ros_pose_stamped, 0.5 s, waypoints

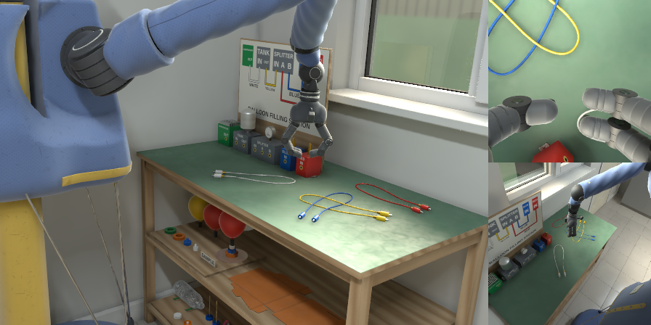R 695 -254 118, -1 -1 -100, -82 58 0, 22, tips 0 -23 159, 15 21 160, -15 21 160. Base. Camera -303 -1513 571, 50 82 -29, 86 -51 4
pose: {position: {x: 0.6951, y: -0.2539, z: 0.1176}, orientation: {x: 0.460, y: -0.888, z: 0.002, w: 0.006}}
gripper: {position: 0.0219}
thumb: {thumb_x: 0.0000, thumb_y: -0.0231, thumb_z: 0.1587}
index: {index_x: 0.0152, index_y: 0.0213, index_z: 0.1598}
middle: {middle_x: -0.0152, middle_y: 0.0213, middle_z: 0.1598}
base: {forward: 0.0000, left: 0.0000, turn_left: 0.000}

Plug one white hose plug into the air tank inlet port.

pose: {position: {x: 0.6405, y: -0.1579, z: 0.0786}, orientation: {x: 0.726, y: -0.688, z: 0.003, w: 0.003}}
gripper: {position: 0.0222}
thumb: {thumb_x: 0.0000, thumb_y: -0.0229, thumb_z: 0.1582}
index: {index_x: 0.0152, index_y: 0.0219, index_z: 0.1598}
middle: {middle_x: -0.0152, middle_y: 0.0219, middle_z: 0.1598}
base: {forward: 0.0000, left: 0.0002, turn_left: 0.000}
